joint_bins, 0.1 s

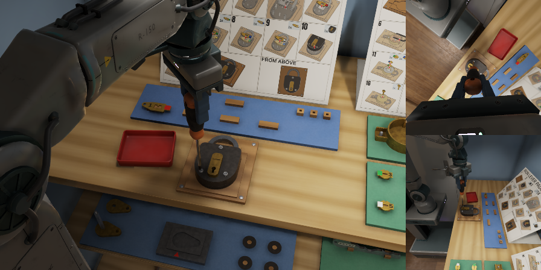R joints -2 -7 -15 107 -2 80 33, 392 -89 1069, 0 -1 -100, 71 71 -1, 31. Torso joints 383. Camera -93 -257 1584, 63 21 -75, 25 -97 -6

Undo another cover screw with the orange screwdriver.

132 127 131 129 128 128 172 0 128
